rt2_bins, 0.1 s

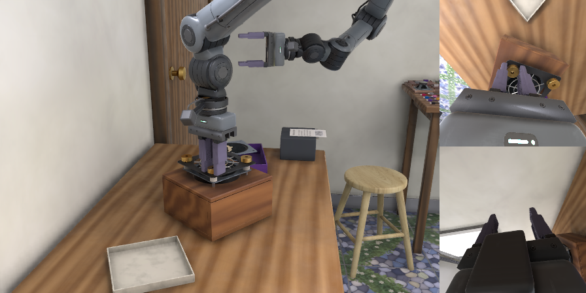R 505 -99 345, 95 33 0, 0 0 -100, 70. L 472 352 152, 0 0 -100, 90 -43 0, 25. Base. Camera 219 1211 508, 25 -91 -33, -97 -26 -2

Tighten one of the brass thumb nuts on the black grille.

0 128 128 128 128 128 128 66 128 128 128 128 128 85 255 128 128 128
